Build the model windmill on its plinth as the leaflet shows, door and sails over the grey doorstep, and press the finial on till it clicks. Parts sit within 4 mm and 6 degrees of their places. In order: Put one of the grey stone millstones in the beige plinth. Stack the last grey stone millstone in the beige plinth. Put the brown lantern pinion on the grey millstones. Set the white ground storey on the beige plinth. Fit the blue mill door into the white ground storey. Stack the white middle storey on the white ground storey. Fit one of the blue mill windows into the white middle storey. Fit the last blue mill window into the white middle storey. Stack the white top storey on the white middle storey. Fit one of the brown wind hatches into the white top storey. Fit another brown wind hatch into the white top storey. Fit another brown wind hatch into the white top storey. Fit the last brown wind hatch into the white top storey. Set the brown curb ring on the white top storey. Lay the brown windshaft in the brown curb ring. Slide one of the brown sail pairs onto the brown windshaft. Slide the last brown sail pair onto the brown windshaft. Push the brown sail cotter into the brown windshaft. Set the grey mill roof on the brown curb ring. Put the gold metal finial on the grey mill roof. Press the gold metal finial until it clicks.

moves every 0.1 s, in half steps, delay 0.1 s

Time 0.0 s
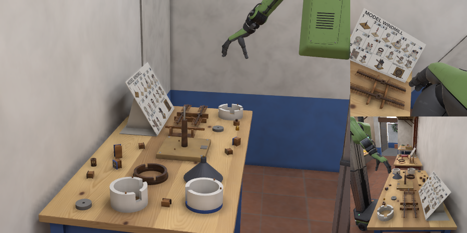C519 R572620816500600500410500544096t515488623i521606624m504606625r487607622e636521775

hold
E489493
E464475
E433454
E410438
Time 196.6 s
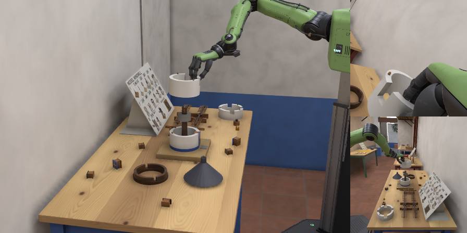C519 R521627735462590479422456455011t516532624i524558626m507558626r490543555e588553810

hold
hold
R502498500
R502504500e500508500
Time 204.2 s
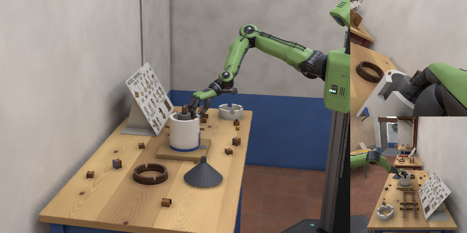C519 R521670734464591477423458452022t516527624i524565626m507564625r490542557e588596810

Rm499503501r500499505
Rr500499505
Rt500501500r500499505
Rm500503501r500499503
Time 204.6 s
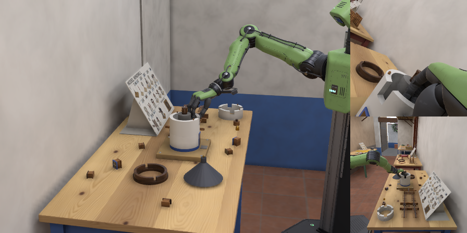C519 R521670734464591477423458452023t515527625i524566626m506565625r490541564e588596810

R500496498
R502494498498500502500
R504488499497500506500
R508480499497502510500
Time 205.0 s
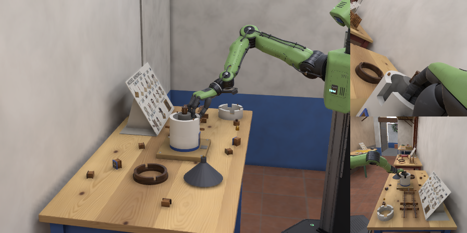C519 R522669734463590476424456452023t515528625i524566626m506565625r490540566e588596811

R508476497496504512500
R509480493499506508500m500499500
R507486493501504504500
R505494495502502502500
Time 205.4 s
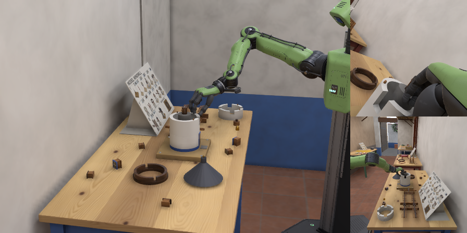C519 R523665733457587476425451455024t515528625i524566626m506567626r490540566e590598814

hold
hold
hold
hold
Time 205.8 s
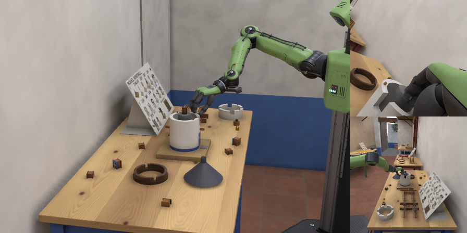C519 R523664733456587477425450456023t515528625i524566626m506566626r490540566e590597813

hold
Rt500496501i500506501m500496497
Rt500484502i498519502m499484485
Rt500470501i497531501m499477466
Rt500466498i494530498m500482460
Rt500475496i494521496m501494467
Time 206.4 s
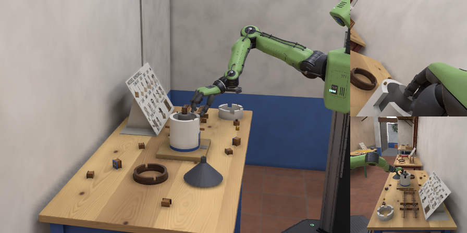C519 R523664733456587477425450456039t515513627i522585628m505550609r490540566e590597813

Ri495510497m501501482
Ri497508497m501501492
R496498501i497508497
Ri497509497
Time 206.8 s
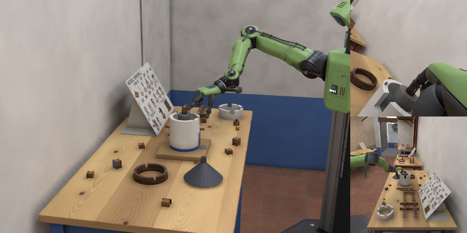C519 R524664733456587477426450455068t515489623i517600626m506544575r490540566e590598813

R496498501t500506501i497502499
R511500493502496502500t500516502i498490500
R532502484506490503500t500516501
R560504472507482505500t500513500i501491499
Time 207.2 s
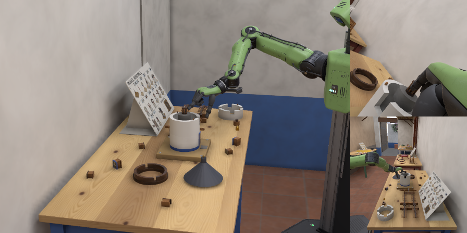C519 R525664733456587476426450454061t515495624i514599626m506543575r490540566e590598814

R582500463511474510500t500510499i501492499
R593498458512470512500t500513500i500489500
R593494458514470512500t500507500i500487500
R586492461516470512500t500504500i500495500
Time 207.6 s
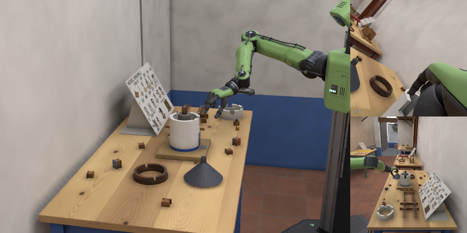C519 R541665726454585475439450439038t515511624i515584625m506543575r490540566e592604818

R577492466516470512500t500502500i500495500
R563494470515468510500t500502500
R550496475515468508500t500503500
R534500476515468508500t500504500i500496500m500500499
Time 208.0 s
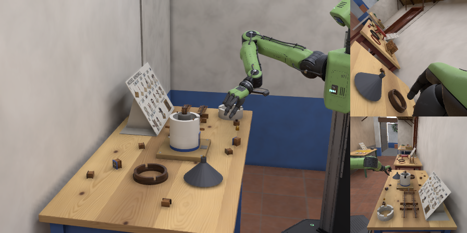C519 R557663719452584475460453421029t515516624i515576625m506543575r490540566e592604819

R521502479513466506500t500501500i500499500m499500500
R511504481511466506500t500501500
R504506486509466507500i500501500
R497508490507464507500i500501500
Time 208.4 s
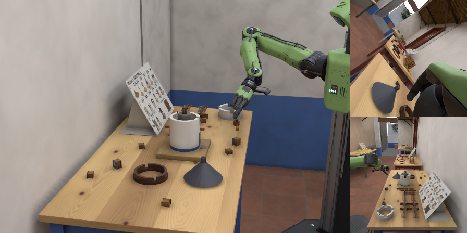C519 R563663714454584472483460410025t515518624i515574625m506543574r490540566e592599816

R493510495507464505500m501500500
R492512501505464505500
R491516505505464505500
R492520513503464505500
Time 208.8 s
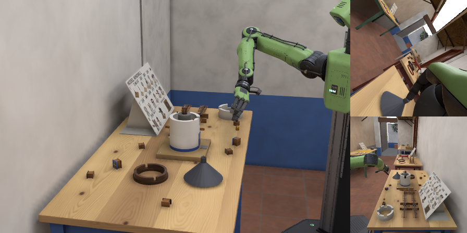C519 R562665713458583464510465407025t515519624i515575625m506543574r490540566e592600817

R491524519503464505500
R494528525501464504500
R498532532501464504500
R500538540501464504500
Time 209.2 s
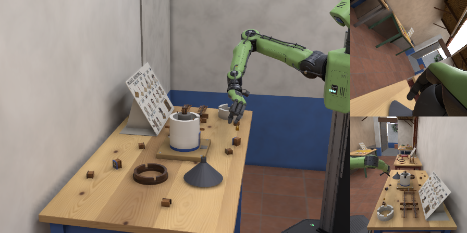C519 R560670717466583455536468412025t515519624i515575625m507543574r490540566e591603817

R504544547502464502500
R508550556502464500500
R516554563500464500500
R521556566500466498500
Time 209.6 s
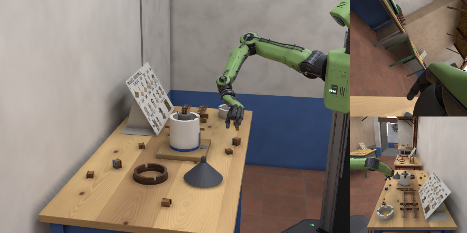C519 R561680726477582448559469425025t515519624i515575625m507543574r490540566e590607817

R523552564503470496500
R521540551503478496500
R517528535503486496500
R509514519503492496500
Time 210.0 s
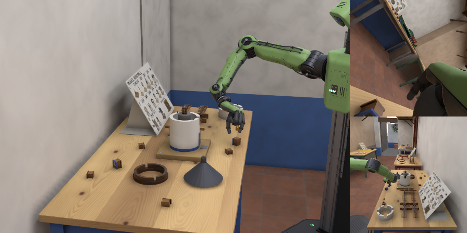C519 R566690740490582444573467440025t515519624i515575625m507543574r490540566e589610816

R503504506
hold
hold
hold
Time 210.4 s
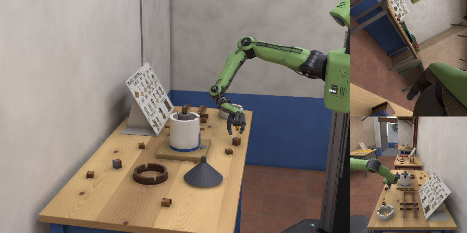C519 R567692742493583444575467442025t515519624i515575625m507543574r490540566e588610816

R500492498e500492500
R500486498e500484500
R502486500e500486500
hold
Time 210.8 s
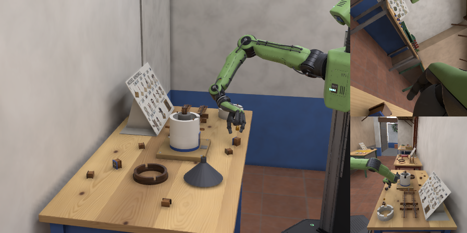C519 R567690742494583444575467442025t515519624i515575625m507543574r490540566e588609816

R500500500
hold
hold
hold
R502508500500502502500
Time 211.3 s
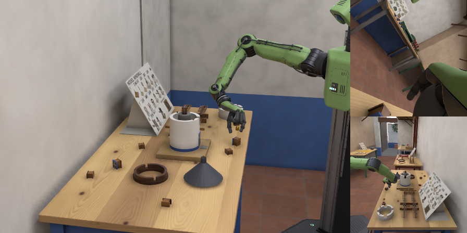C519 R567690742493583445574467442025t515519624i515575625m507543574r490540566e588608816

R506518503
R509528505501504504500
R509536505503508506500
R508536503505510507500
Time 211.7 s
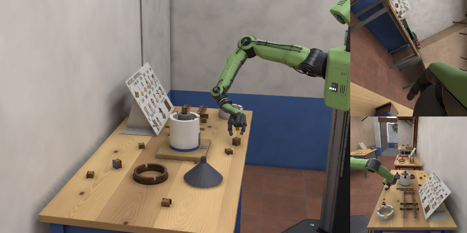C519 R568695743490583445574469440025t515519624i515575625m507543574r490540566e589610816

R504532501505510509500
R502524498505506507500
R502516500503504505500
R500508500502502502500
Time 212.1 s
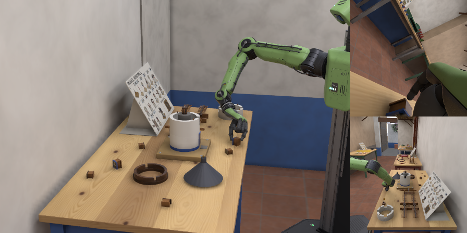C519 R569701743483584449571475435025t515519624i515575625m507543574r490540566e590612818

hold
hold
Rt500504500i500496500
Rt500505500i500495500
Ri500495500
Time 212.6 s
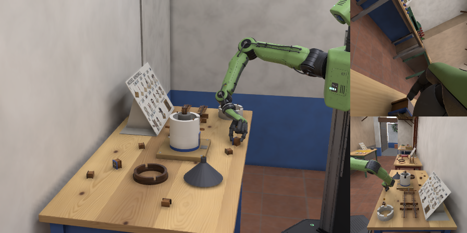C519 R569702743482584449571476434023t515520624i515573625m507543574r490540566e590613818

Rt500504500i500495500
Rt500504500i500495500
Rt500504500i500495500
Rt500504500i500495500
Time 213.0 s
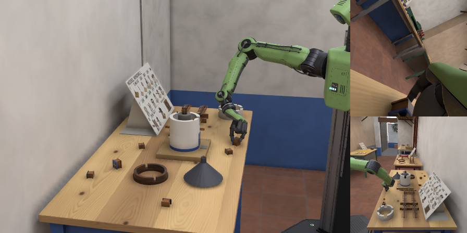C519 R569702743482584449571476434015t515525624i515567626m507543574r490540566e590612818

Rt500504500i500495500
Rt500501499i500498499
Rt500505499i501494498m500500499r500500499
Rt501510498i502490497m500500497r500500497
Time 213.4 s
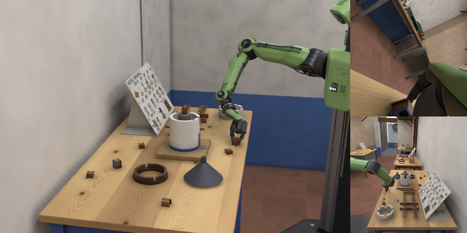C519 R569702743482584449571476434012t515527624i515565626m507543574r490540566e590612818

Rt501512497i502489497
Rt501512497i501489497m500500497r500500497
Rm500500497r500500497
Rm500500497
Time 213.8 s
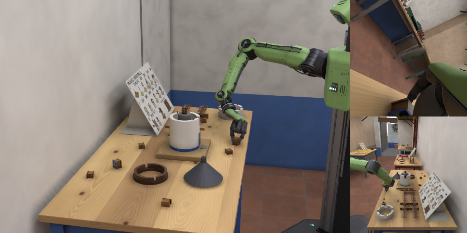C519 R569702743482584449571476434010t515528624i515564625m507544571r490540562e590612818

Rm500500497r500500497
hold
Rm500500497r500501497
R502490500e500490500
R502476500m500500497r500501498e500476500
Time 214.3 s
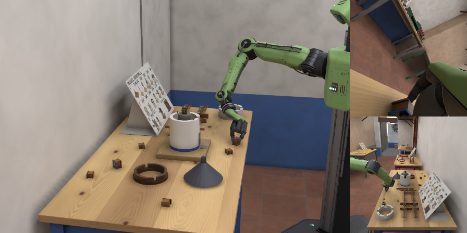C519 R569701743482584449571476434010t515528624i515564625m507544567r490541558e590612818

R502468500e500468500
R502472500m500501498r500501499e500472500
R500484500e500484500
hold
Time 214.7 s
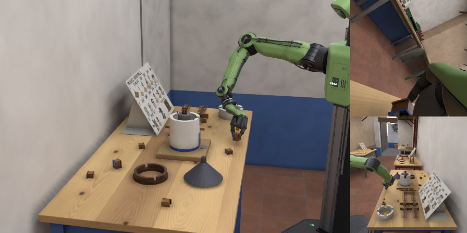C519 R569695743482584449571476434011t515528624i515564625m507544564r490542556e590607818

hold
hold
hold
R479496503501504504500
R454492508505508507500
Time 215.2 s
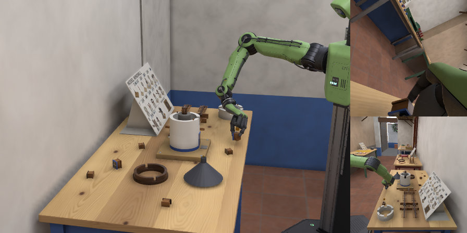C519 R569695743482584449571476434011t515528624i515564625m507545564r490542556e590606818

R431486515509514509500
R414482522509520509500
R407480530511526508500
R412482534512530504500
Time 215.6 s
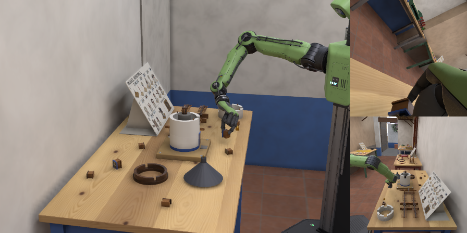C519 R555693747472585456565483426011t515528624i515564625m507545564r490542556e589604817

R431488533508532497500
R452494528505534491500
R473500520502532482500
R490502513499530478500
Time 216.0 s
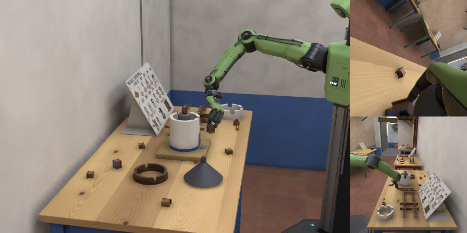C519 R539690754465588469546487412011t515528624i515564625m507545564r490542556e589603816

R504502501495528477500
R509496491491526477500
R512486484489524474500
R511478475487522474500
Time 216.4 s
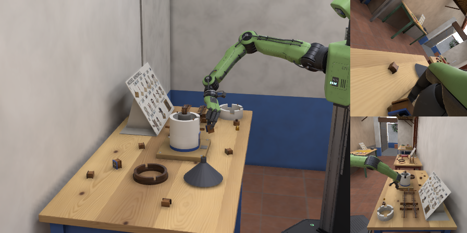C519 R539690755475593473524479405011t515528624i515564625m507545564r490542556e590605818

R507464465483520475500
R500450458479520477500
R490434452478520483500
R483420449478518487500
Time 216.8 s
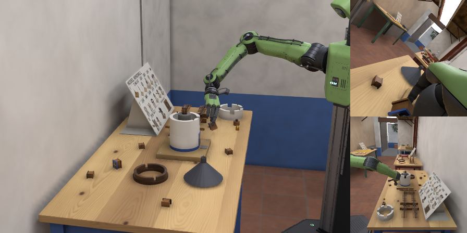C519 R541683747488593465503465406011t515528624i515564625m507545564r490542556e592606820

R472412452480518495500
R465410459485518504500
R454416467492518513500
R449426475499520520500
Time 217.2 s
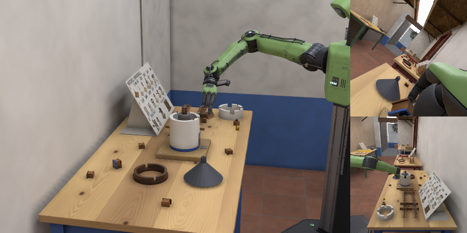C519 R536664737487588455489453412011t515528624i515564625m507545564r490542556e593603821

R448448485509520525500
R452468495514518528500
R459488502518516527500
R465502507523516525500
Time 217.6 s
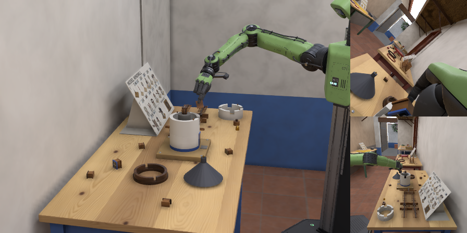C519 R524653734466586462485455412011t515528624i515564625m507545564r490542556e592596819

R468514512527514524500
R474520515527510524500
R480524515528508520500
R484524514526506518500
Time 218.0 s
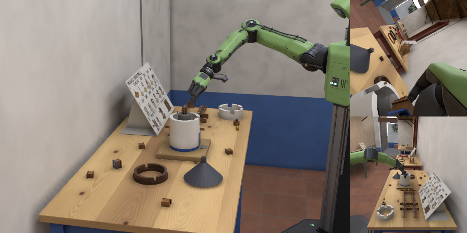C519 R516655736447583481483468407011t515528624i515564625m507545564r490542556e591590815

R490520511520504513500
R495514507513504508500
R497506504
hold
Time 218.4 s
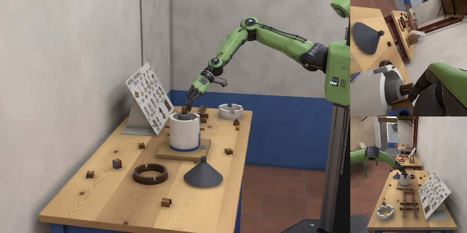C519 R513659740438579495482480404011t515528624i515564625m507545564r490542556e589587811

hold
R498502500503500496500
R498506500503502494500
hold
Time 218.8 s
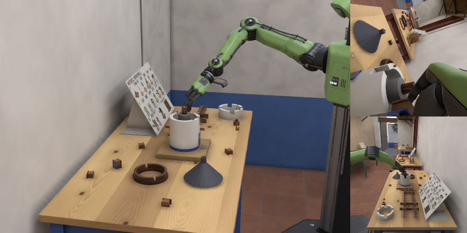C519 R513659740439579497482482403011t515528624i515564625m507545564r490542556e588587810

hold
R502502498502502500500
R502504498504502503500
R502504498
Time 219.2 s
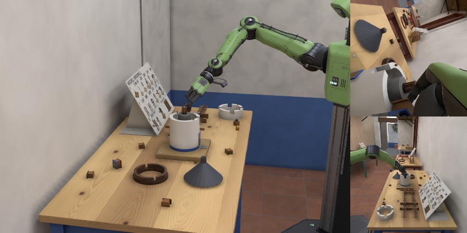C519 R513660740440580498480483404011t515528624i515564625m507545564r490542556e588585809

Rt500511497m500500499r500501499
R500500500499500496500
R500500498497500494500
R502502498500500498500
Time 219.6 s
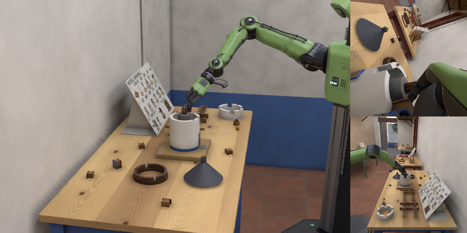C519 R513661740440580499480484403011t515528624i515564625m507545563r490543555e588585808

R504502499503500505500
R504504499503502506500
R504502501503502506500
R500504502502502500500
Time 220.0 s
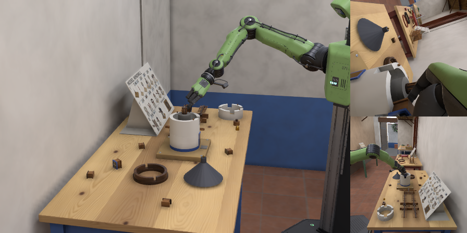C519 R514661740439579500479485403011t515528624i515564625m507545563r490543555e587585808

R496504501501500496500
R496504501504502501500
R498504502507504507500
hold
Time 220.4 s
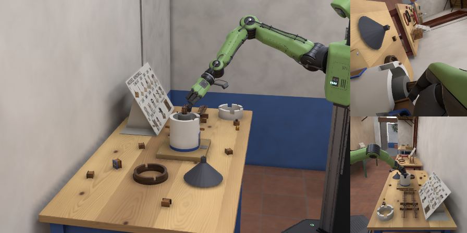C519 R513662740439579502478486403011t515528624i515564625m507545563r490543555e587584807

R500500500502500502500
hold
R500500502
hold
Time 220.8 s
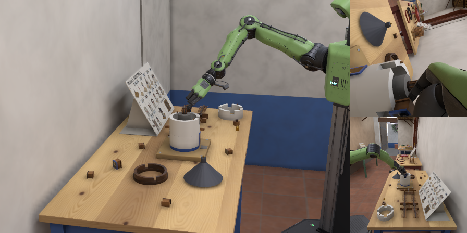C519 R513662740437577505478488403010t515529624i515564625m507545563r490543555e587584807

hold
R500496500498500502500
R500490500497500504500
R500490500497500506500
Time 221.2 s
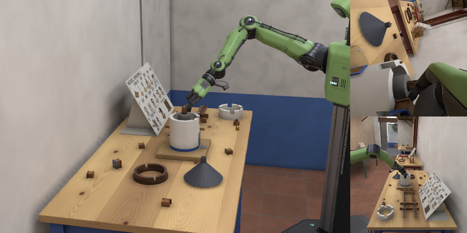C519 R513662740436577504478487403010t515529624i515564625m507545563r490543555e587585808

R502490500497500504500
R502494500498500502500
hold
hold
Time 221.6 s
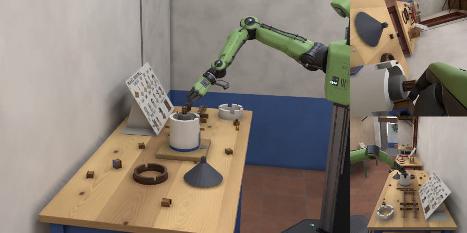C519 R513660740434575503478485404010t515529624i515564625m507545563r490543555e588586810

hold
R501502496504496501500
R501506492508492499500
hold
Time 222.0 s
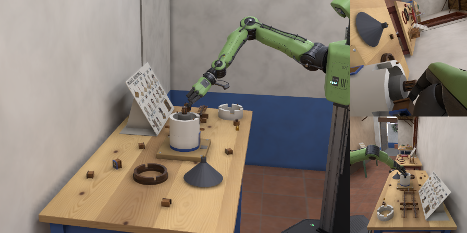C519 R513660740434575503479485403010t515529624i515564625m507545563r490543555e588586810

hold
R500502500500500498500
R498504502499500494500
R498504500
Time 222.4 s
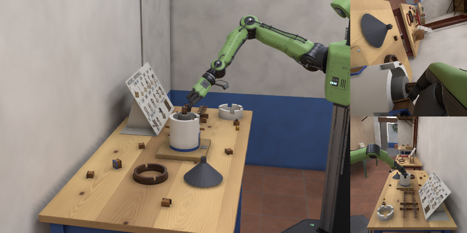C519 R514661740435576503482488402010t515529624i515564625m507545563r490543555e587584807

R500502498
R504502499
R504500499502500502500
R502500498
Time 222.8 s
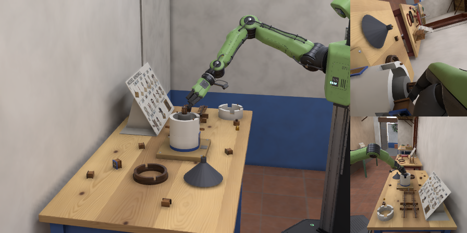C519 R514662740437577503481488402010t515529624i515564625m507545563r490543555e587584807

R500502498500500498500
R498504500499500494500
R498504502499500492500
R496504501499500492500
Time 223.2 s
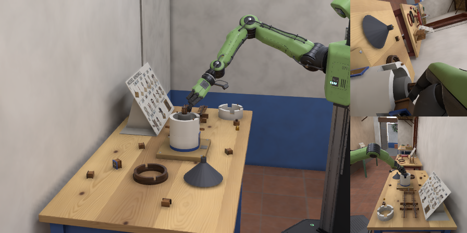C519 R514662740438578503481489402010t515529624i515564625m507545563r490543555e587584806

R494502501499500490500
R494502499501500490500
R494504497501502492500
hold
